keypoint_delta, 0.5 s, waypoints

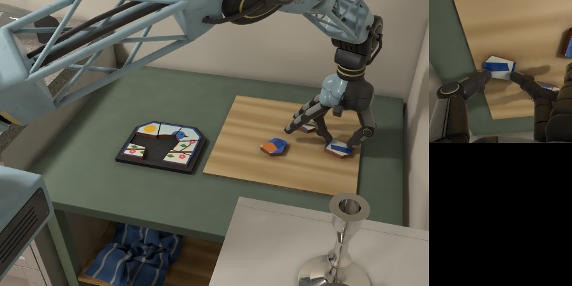R 279 766 942, 0 100 -2, -88 1 47, 34, tips 0 -29 176, 30 119 162, 0 28 177, -30 120 161. Camera 1587, -2 63 77, 100 3 0

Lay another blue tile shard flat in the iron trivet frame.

R495486501487501506513500492t500508497i500485510m500489497r500485510
